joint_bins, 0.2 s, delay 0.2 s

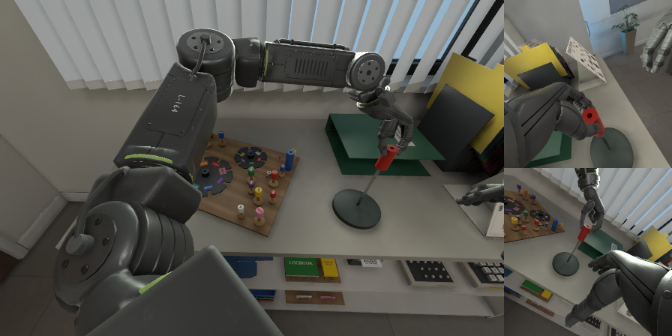R joints -51 144 55 105 120 -36 13, 508 -53 247, -13 12 -98, 71 70 0, 81, tips 13 -10 103, 18 89 104, 3 90 105, -11 90 102, -24 88 86. L joints 113 44 -113 86 123 -44 8, 595 133 239, -17 -32 -93, -87 49 -1, 19, tips 13 -22 105, 20 -53 105, 6 -55 105, -9 -36 47, -18 -35 43. Torso joints 640. Base. Head 49 45. Camera 107 62 553, 46 54 -70, 76 -65 0

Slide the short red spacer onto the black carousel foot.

128 128 128 128 128 128 128 255 128 128 128 128 128 128 128 128 128 128 128 128 128 128 128 113 127 127 127 122 141 124 14 128 128 128 128 128 128 128 128 128 128 128 128 128 128 128 128 128 128 128 128 128
